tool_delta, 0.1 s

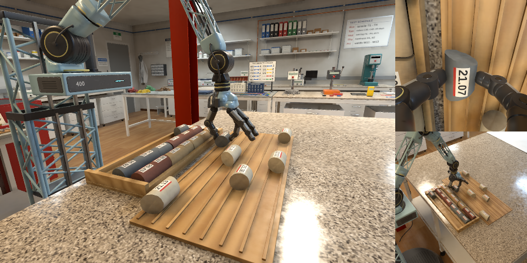R 97 249 830, 3 100 -2, 90 -4 -43, 39, tips 0 -33 176, 30 117 163, 0 29 178, -30 117 163. Base. Camera 301, -1 27 96, 100 3 0

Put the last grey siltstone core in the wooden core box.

R500500477500500500485t500526490i500492505m500460483r500492505
